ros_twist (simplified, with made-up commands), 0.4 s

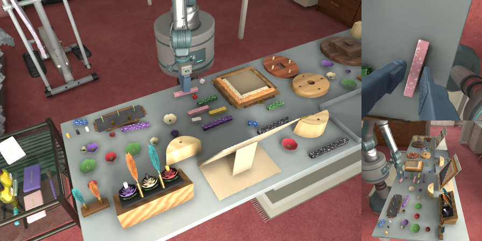R 416 -144 39, 1 0 -100, -100 -4 -1, 27. Base. Camera 1384 -395 860, -67 15 -73, 27 96 -5

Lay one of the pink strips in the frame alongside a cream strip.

twist: {linear: {x: 0.000, y: 0.001, z: -0.053}, angular: {x: 0.01, y: 0.00, z: 0.00}}
gripper: {position: 0.012}
cmd_vel: {linear: {x: 0.000, y: 0.000}, angular: {z: 0.000}}
